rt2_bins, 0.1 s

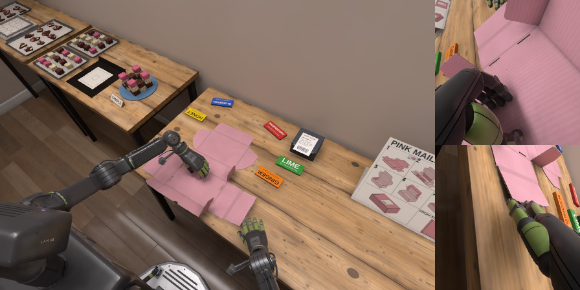R 410 -301 802, 14 -15 -98, 69 72 -2, 27, tips 56 104 74, 27 143 95, 5 150 106, -18 145 97, -40 123 85. L 553 86 817, 1 0 -100, -3 100 0, 43, tips 14 -18 124, 21 -76 125, 4 -76 125, -12 -79 122, -28 -81 109. Base. Camera 142 -389 1842, 47 37 -80, 54 -84 -8

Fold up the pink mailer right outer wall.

0 128 131 133 128 128 128 178 128 128 128 128 128 128 128 128 128 128 128 128 128 128 128 128 128 128 128 128 128 134 128 128 128 128 128 128 128 128 128 128 128 128 128 128 128 128 128 128
